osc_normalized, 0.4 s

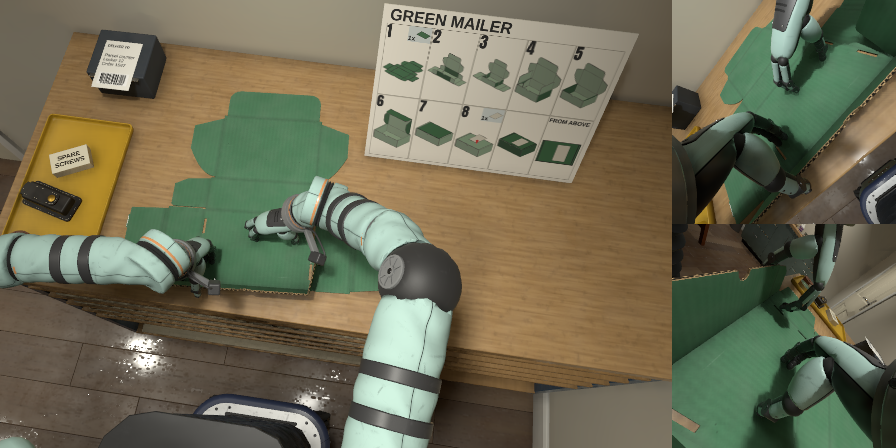R 511 -44 15, 1 -1 -100, 0 100 -1, 60, tips 13 3 104, 18 76 105, 3 75 105. L 414 65 47, -33 0 -95, -95 -1 33, 58, tips 12 -3 105, 17 -74 106, 3 -73 106. Base. Camera 214 -200 950, 34 5 -94, 14 -99 0

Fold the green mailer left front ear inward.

[0.000, 0.000, 0.000, 0.000, 0.000, 0.000, -0.53, 0.000, 0.000, 0.000, 0.000, 0.000, 0.000, 0.000, 0.000, 0.000, -0.153, 0.007, 0.219, -0.006, -0.113, 0.003, -0.36, 0.005, -0.009, -0.002, 0.000, 0.000, 0.000, 0.000, 0.000, 0.000, 0.000, 0.000, 0.000]
